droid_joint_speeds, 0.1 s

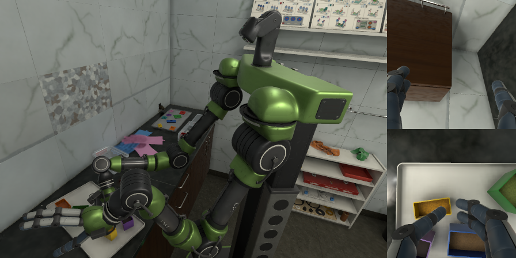R joints -18 32 68 41 -106 56, 629 53 84, 24 24 -94, 81 -58 6, 15, tips 0 -17 146, 12 15 147, -12 15 147. L joints 16 16 135 4 -109 6, 615 361 399, 95 26 -15, -11 -14 -98, 126, tips 0 75 145, 12 -74 147, -12 -74 147. Torso joints 688. Base. Camera 321 691 866, -9 -88 -46, -100 7 6

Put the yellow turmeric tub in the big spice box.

[-0.01, 0.01, -0.04, -0.01, 0.03, -0.02, 0.88, 0.000, 0.000, 0.000, 0.000, 0.000, 0.000, 0.000, 0.000, 0.000, 0.00, 0.00, -0.01, 0.00, 0.00, 0.00, 0.00, 0.000, 0.000, 0.000, 0.000, 0.000, 0.000, 0.000, 0.000, 0.000, 0.000, 0.000, 0.000, 0.00]
